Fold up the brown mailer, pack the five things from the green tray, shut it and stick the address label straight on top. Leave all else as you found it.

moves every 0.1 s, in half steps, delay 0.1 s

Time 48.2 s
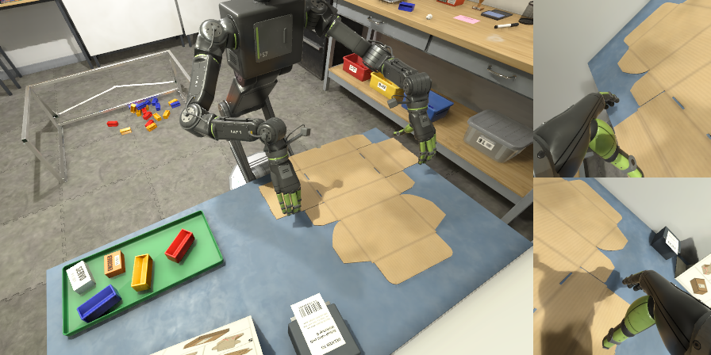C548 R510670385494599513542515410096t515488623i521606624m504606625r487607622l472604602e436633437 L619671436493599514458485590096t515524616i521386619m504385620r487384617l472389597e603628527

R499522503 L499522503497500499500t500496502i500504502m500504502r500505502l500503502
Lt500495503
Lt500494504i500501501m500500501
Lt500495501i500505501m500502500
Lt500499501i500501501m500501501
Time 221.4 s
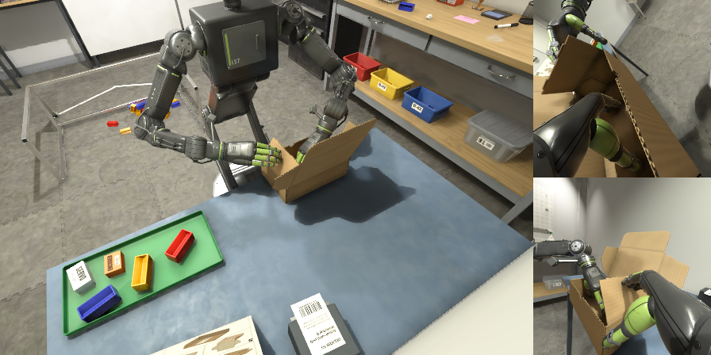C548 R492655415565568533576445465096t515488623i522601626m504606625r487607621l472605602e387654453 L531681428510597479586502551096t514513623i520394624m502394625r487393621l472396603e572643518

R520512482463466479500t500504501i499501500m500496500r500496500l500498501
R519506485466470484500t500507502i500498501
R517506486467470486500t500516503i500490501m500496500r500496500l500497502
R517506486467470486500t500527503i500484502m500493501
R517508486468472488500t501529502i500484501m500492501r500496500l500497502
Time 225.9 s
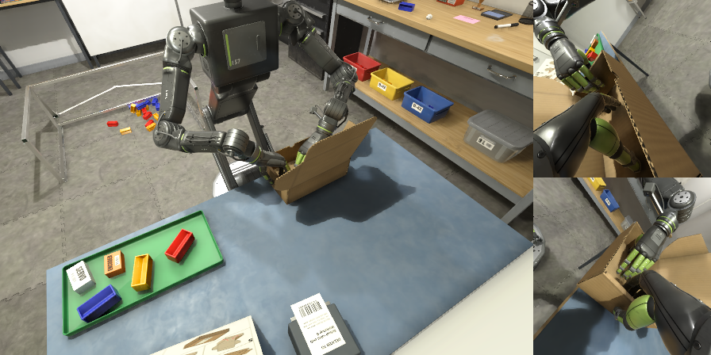C548 R500672404514596477586500551018t516536623i521569625m503568625r487567621l473565609e410645433 L531682428510597479586502551096t513513623i520393624m502393625r487393621l472396603e572644518

Rt501521491i500483495m501491497l500499500 Lt502497501i501503501
Rt501522491i500482495m500490497l500498500 Lt502496502m502502501
Rt501523490i499481495r500497500 Lt502493502i501504502
Rt501525489i499480494m500489496 Lt502491503i501506502m502503501
Rt501526488i499479493l500499500
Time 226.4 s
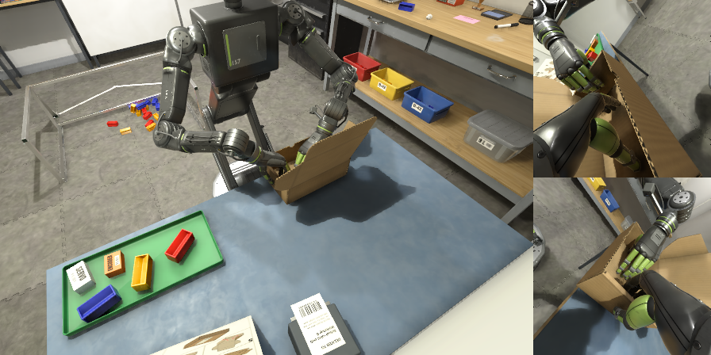C548 R500672404514596477586500551017t516536623i521568626m504567626r487566622l473563609e410645433 L531682428510597479586502551096t513511623i520393624m502393625r487393621l472396603e572644518

Rt501528487m501489496r501496499 Lt502494502i501505502
R499488498 Lt502496502i501504502m502502501
R502486499t502529486i498479493m501488496 Lt502497501i501503501
R502486499t502530485i498479493l500499500 Lt502498501
Rt502530484i499480493m500489496r500497499l500498500 Li501501501
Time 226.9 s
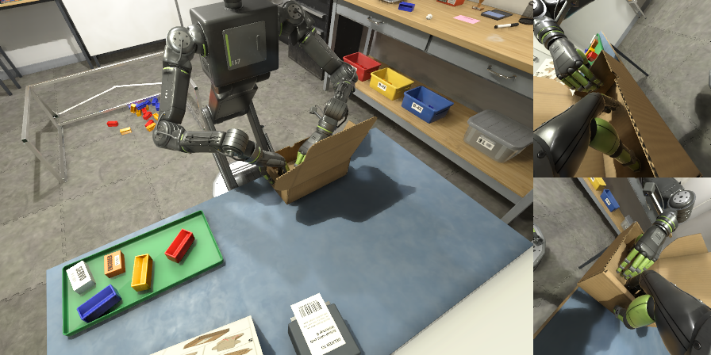C548 R499672404514596477586500551010t517538623i521563625m505563625r488563621l473562609e410645433 L531682428510597479586502551096t513512623i520394624m502393625r487393621l472396603e572644518

Rt502531483i500482493r500497499 Lt502498501m502501501
Ri500483494m500492497r500497499l500498499
R504494503500500496500t502531483i499482493m500491497l500497499
R502508503503496485500t502532482i499481493 Lt502495502i501503501m502502501
R499520503507492476500t503534480i499481492m500491496l500499500 Lt502494502
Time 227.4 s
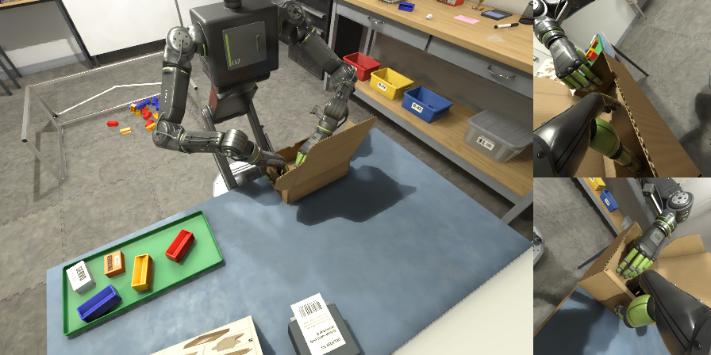C548 R499672403516596477585498552003t517541622i521559625m504560624r488561620l473560609e410645433 L532682428509597479586502551096t513513623i520394624m502393625r487393621l472396603e572644518

R497526502511492474500t503535479m500491496l501498500
R497530502511492474500 Lt502492503i501504502m502503501
R499536503510492476500t504534480i497479490m501489495r500497499l501496499
R501538502508492482500t502521490i498487495m500493497r500498499l501497499 Lt503493502
R503538505506496490500t501503499i498497499m500498499r500499500l500498500 Lt503495502i502502501m503502501
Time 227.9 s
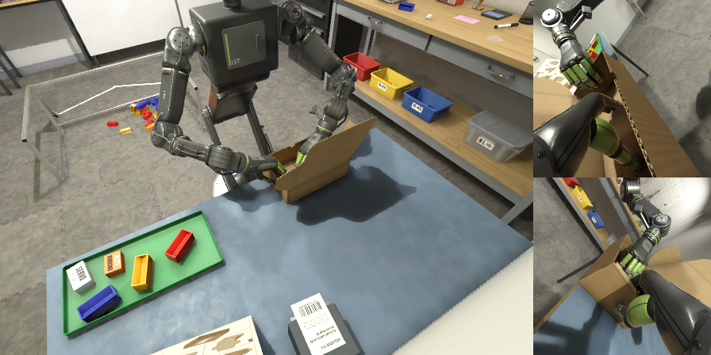C548 R499673403541590485578474557002t516542621i525559625m504560625r488562621l472564610e406649438 L532682428510597479586502551096t512512623i519395624m501393625r487393621l472396603e572644518

R503540505t500498501i499501500m500501500r500501500l501500500 Lt503496502
Rt501497500i500503500m500504500r500503500l501502500 Lt503497501i502501500
R501526502502498499500t502498499i500504500m500505500r500504500
R499522503m500503500r500501500l500503499 Lt503498501m502502501
Ri500501500r500499500
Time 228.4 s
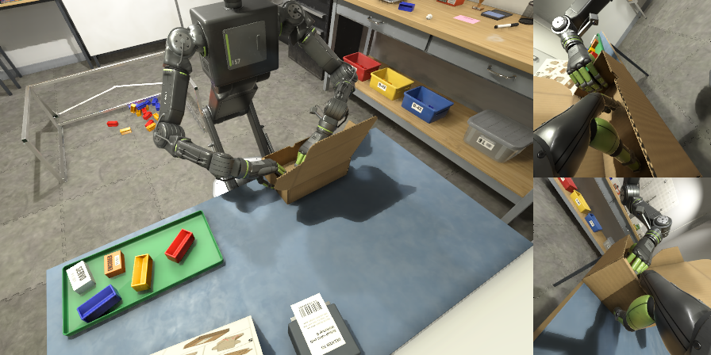C548 R500677403544589487576471558015t516534622i523565625m504564625r488565621l472566610e406651440 L532682428509597479586503551096t512512623i520395624m502393625r487393621l472396603e572644518

Rt501502500
Rt501503500l500501500 Lt503498501i501500500
R497514502502498499500
Rt501504499i500499500
Rt502504499
R498506501498500505500t501496500i500503500m500504500r500505500l500505500 Lt503498501
